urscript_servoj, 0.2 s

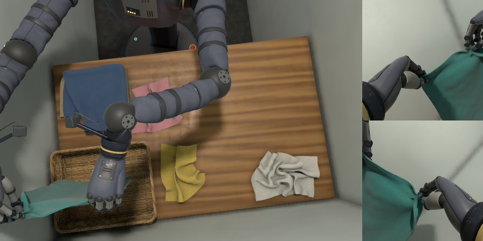R joints 97 17 -38 49 57 -56 -3, 795 -152 511, 59 26 -77, 70 30 64, 0, tips 20 49 121, 24 61 127, 6 55 126, -12 50 122, -28 51 109. L joints 103 14 -62 69 33 -68 56, 743 37 512, 65 -15 -75, -76 -6 -64, 0, tips 16 -40 125, 22 -54 127, 4 -47 126, -13 -47 121, -28 -49 109. Torso joints 639. Base. Camera 579 216 1169, -9 -1 -100, -15 99 0
servoj([1.6864, 0.3009, -0.6604, 0.8517, 0.9930, -0.9757, -0.0567]) # right
rq_move(255) # right
set_thumb([0.020, 0.049, 0.121]) # right
set_index([0.024, 0.061, 0.127]) # right
set_middle([0.006, 0.055, 0.126]) # right
set_ring([-0.012, 0.050, 0.122]) # right
set_little([-0.028, 0.051, 0.109]) # right
servoj([1.7907, 0.2398, -1.0862, 1.1997, 0.5795, -1.1860, 0.9749]) # left
rq_move(255) # left
set_thumb([0.016, -0.040, 0.125]) # left
set_index([0.022, -0.054, 0.127]) # left
set_middle([0.004, -0.047, 0.126]) # left
set_ring([-0.013, -0.047, 0.121]) # left
set_little([-0.028, -0.049, 0.109]) # left
set_torso([0.639])
set_base([0.000, 0.000, 0.0000])

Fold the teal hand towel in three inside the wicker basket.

servoj([1.6872, 0.3018, -0.6605, 0.8521, 0.9915, -0.9763, -0.0572]) # right
set_thumb([0.021, 0.080, 0.100]) # right
set_index([0.019, 0.031, 0.112]) # right
set_middle([0.005, 0.041, 0.119]) # right
set_ring([-0.013, 0.050, 0.122]) # right
servoj([1.7901, 0.2428, -1.0840, 1.2015, 0.5822, -1.1869, 0.9737]) # left
rq_move(254) # left
set_thumb([0.022, -0.087, 0.096]) # left
set_index([0.018, -0.025, 0.111]) # left
set_middle([0.006, -0.034, 0.117]) # left
